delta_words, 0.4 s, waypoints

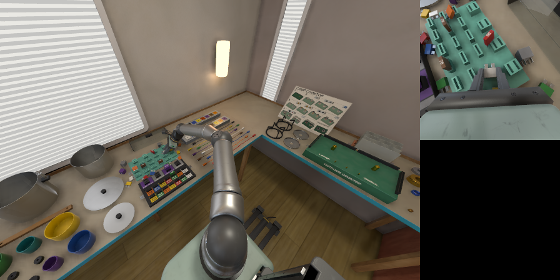R -323 747 683, -62 77 -16, -25 0 97, 27. Base. Camera 773, 0 68 73, 100 0 0

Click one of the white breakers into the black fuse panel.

R right 4 up 15 near 4 tipnear 2 cw 1 tipright 2 close 27
